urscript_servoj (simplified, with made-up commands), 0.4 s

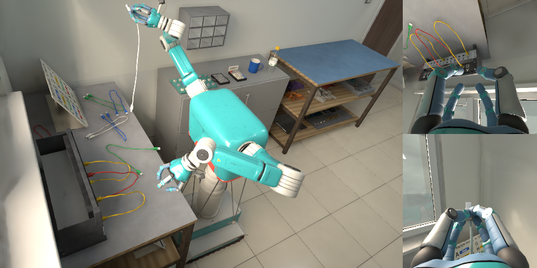R joints 146 93 -71 117 41 -95 -168, 372 -406 685, 83 -49 28, -18 -70 -69, 3, tips 0 -2 120, 6 0 122, 0 14 122, -16 0 122. L joints 150 90 -118 114 111 -62 -16, 479 290 325, 54 -21 -82, -31 85 -42, 36, tips 0 25 123, 25 0 123, 0 -25 123, -25 0 123. Torso joints 293. Base. Camera 773 890 1164, -43 -62 -66, -88 45 14
right: servoj([2.5437, 1.6257, -1.2454, 2.0484, 0.7225, -1.6637, -2.9259])
right: rq_move(250)
right: set_thumb([0.000, -0.002, 0.120])
right: set_index([0.006, 0.000, 0.122])
right: set_middle([0.000, 0.014, 0.122])
right: set_ring([-0.016, 0.000, 0.122])
left: servoj([2.6112, 1.5660, -2.0537, 1.9886, 1.9398, -1.0835, -0.2828])
left: rq_move(182)
left: set_thumb([0.000, 0.025, 0.123])
left: set_index([0.025, 0.000, 0.123])
left: set_middle([0.000, -0.025, 0.123])
left: set_ring([-0.025, 0.000, 0.123])
set_torso([0.293])
set_base([0.000, 0.000, 0.0000])

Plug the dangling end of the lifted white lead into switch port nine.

right: servoj([2.5428, 1.6241, -1.2462, 2.0472, 0.7222, -1.6631, -2.9253])
right: rq_move(255)
right: set_thumb([0.000, 0.011, 0.111])
right: set_index([-0.020, 0.000, 0.102])
right: set_middle([0.000, -0.011, 0.105])
right: set_ring([0.011, 0.000, 0.104])
left: servoj([2.6097, 1.5655, -2.0542, 1.9873, 1.9397, -1.0821, -0.2841])
left: rq_move(181)
set_base([-0.002, 0.005, -0.1338])
